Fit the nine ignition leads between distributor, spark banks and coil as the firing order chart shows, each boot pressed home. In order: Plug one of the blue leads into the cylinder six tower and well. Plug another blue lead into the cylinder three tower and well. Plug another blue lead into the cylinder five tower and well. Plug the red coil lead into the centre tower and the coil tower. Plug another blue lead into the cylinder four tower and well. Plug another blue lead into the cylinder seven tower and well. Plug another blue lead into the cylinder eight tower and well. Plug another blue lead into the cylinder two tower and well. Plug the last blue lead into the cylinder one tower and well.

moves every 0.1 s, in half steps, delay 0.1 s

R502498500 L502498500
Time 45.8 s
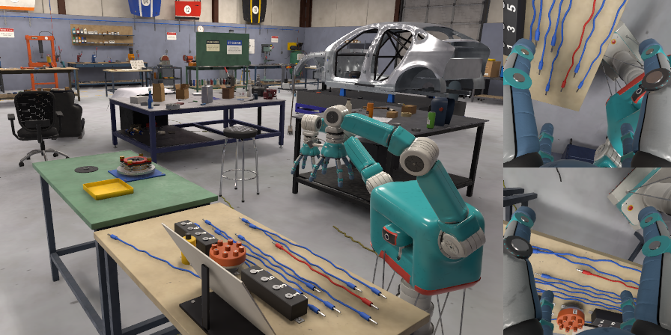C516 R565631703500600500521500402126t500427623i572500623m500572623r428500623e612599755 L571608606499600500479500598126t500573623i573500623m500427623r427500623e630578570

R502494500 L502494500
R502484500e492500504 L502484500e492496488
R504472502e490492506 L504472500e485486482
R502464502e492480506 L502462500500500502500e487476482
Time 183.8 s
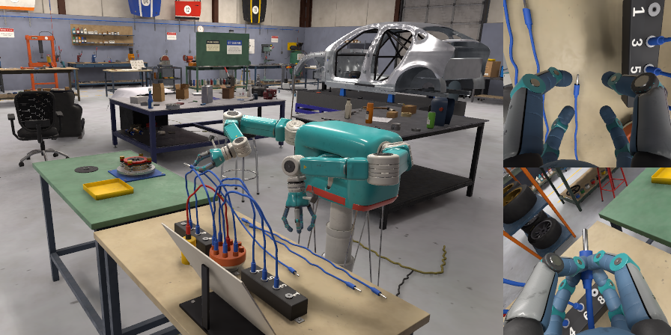C516 R437629698408538490532587537006t500496619i505500619m500515622r484500622e481592774 L544647591515595473477477405047t500530623i530500623m500469623r469500623e595587569

R393560527488494502500t500519484i472500474m497467473r534497472 L484518557477500483500e416472569
R395560529484494504500m497467473r534497472 L482524551482500487500e430484564
R401568533482496507500m497467473r534497472 L481530545488498490500e442508556
R417576543476500509500m497467474r534497473 L481534539492498494500e455518545
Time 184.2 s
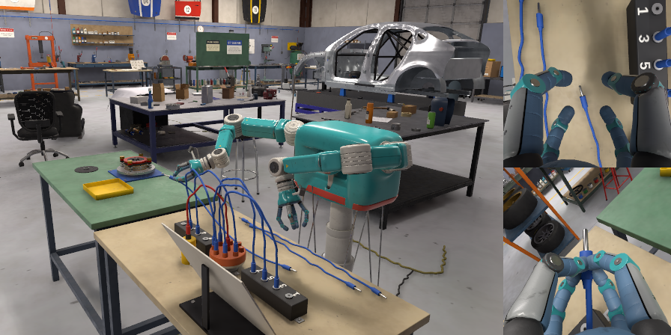C516 R417642703408535485529590532005t500496619i505500619m500515621r484500621e482596777 L541651601525588459474466410047t500530623i530500623m500469623r469500623e582584580

R438586556468506511500m497467474r534497473 L481536537496500496500e465528537
R464590569462514513500m497467474r534497473 L481538537498500498500e469532535
R494582578464524513500m497467474r534497473 L481538533
R536550579472536509500t500516487i474500478m497470478r531497477 L481540531
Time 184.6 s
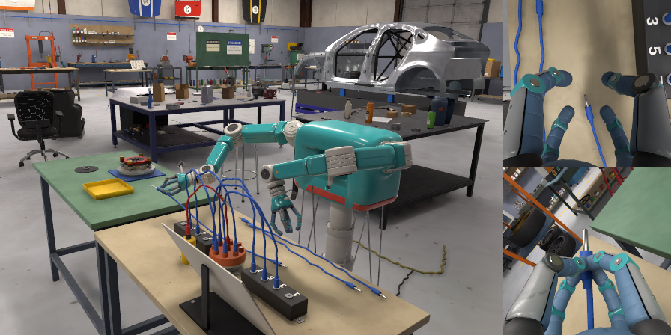C516 R403660715404524483523597511005t500496619i505500619m500515622r484500621e484609779 L536659609529585456474463411047t500530623i530500623m500469623r469500623e574589589

R570516572482546503500t500512492i480500485m496476485r525497484 L481540529
R590494567492552494500t500513490i478500483m496475482r527497481 L481540531
R596484561496552490500t500516488i475500479m497471479r530497478 L479538531
R594482555498550490500t500518485i473500475m497468475r533497474 L479540529
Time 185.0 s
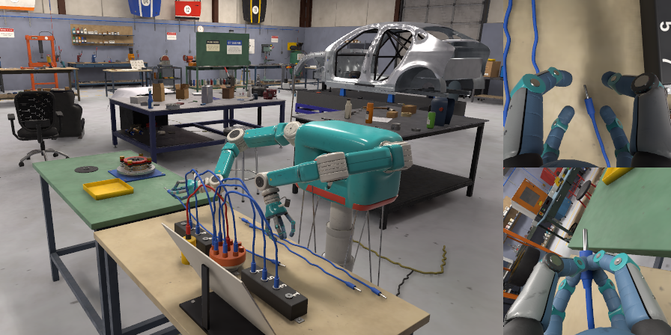C516 R417666734404522515520597488006t500496619i505500619m500515622r484500621e488615785 L531669616529585456474463411047t500530623i530500623m500469623r469500623e568598598

R583482547500544490500t500519484i471500473m497467473r534497472e500498502 L483538527
R565486536500534492500m497467473r534497472e498498498 L485530522
R545488525500524496500m497467473r534497472 L488520516
R524492513m497467474r534497473 L494508510
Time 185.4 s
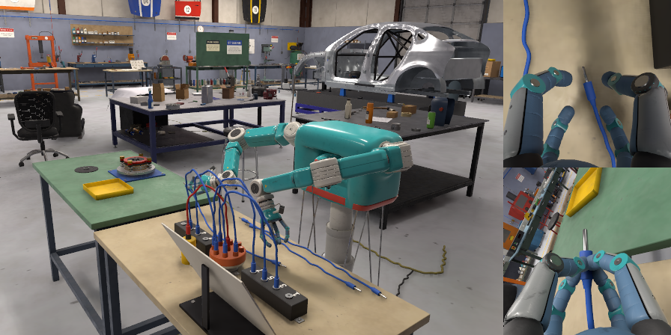C516 R433664743413527541521596481005t500496619i505500619m500515621r484500621e488615786 L527677621529585456474463411047t500530623i530500623m500469623r469500623e565604605

R508496504500504498500t500514490i478500482m496474482r528497481
Rt500512492i480500485m496476485r525496484 L502498500
Rm496476484r525496483 L502498500
Rm496476484r526496483
